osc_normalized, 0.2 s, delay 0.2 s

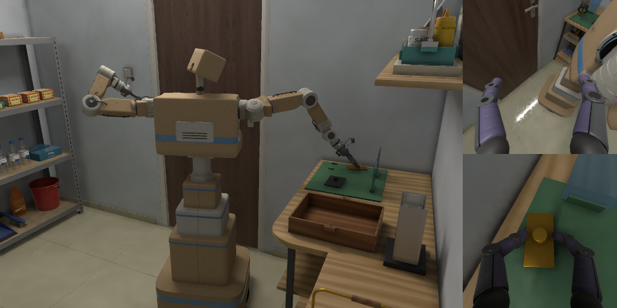R 224 -845 813, 3 -70 -71, -100 -4 0, 40, tips 0 -28 146, 0 28 146. L 167 365 1157, 36 -72 -60, -86 -50 7, 126, tips 0 75 146, 0 -74 147. Base. Camera -1807 -468 1554, 93 16 -33, 16 -99 -1

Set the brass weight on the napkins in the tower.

[-0.003, -0.001, -0.005, 0.000, 0.000, 0.000, 0.51, 0.000, 0.033, 0.000, 0.000, -0.028, -0.004, 0.000, 0.000, 0.000, 0.000, 0.000, 0.000, -1.00, 0.000, 0.000, 0.000, 0.000, 0.000, 0.000, 0.000, 0.000, 0.000]
